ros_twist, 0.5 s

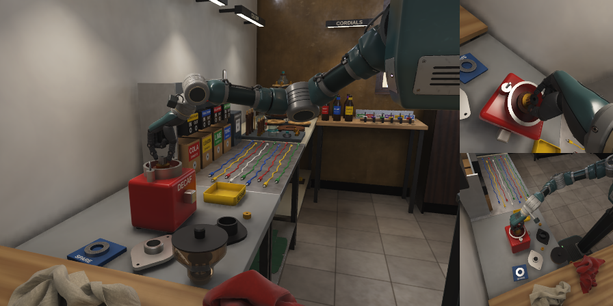R 677 -136 924, 1 1 -100, 100 1 1, 15, tips 15 26 124, 15 68 126, 7 43 74, -10 40 66, -22 39 60. Base. Camera 183 680 1167, 32 -92 -25, -94 -33 -1

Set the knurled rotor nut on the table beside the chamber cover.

twist: {linear: {x: 0.000, y: 0.001, z: 0.000}, angular: {x: 0.00, y: 0.00, z: 0.00}}
gripper: {position: 0.007}
thumb: {thumb_x: 0.001, thumb_y: 0.010, thumb_z: -0.001}
index: {index_x: 0.000, index_y: -0.011, index_z: 0.000}
middle: {middle_x: 0.000, middle_y: 0.000, middle_z: 0.000}
ring: {ring_x: 0.000, ring_y: 0.000, ring_z: 0.000}
little: {little_x: 0.000, little_y: 0.000, little_z: 0.000}
cmd_vel: {linear: {x: 0.000, y: 0.000}, angular: {z: 0.000}}
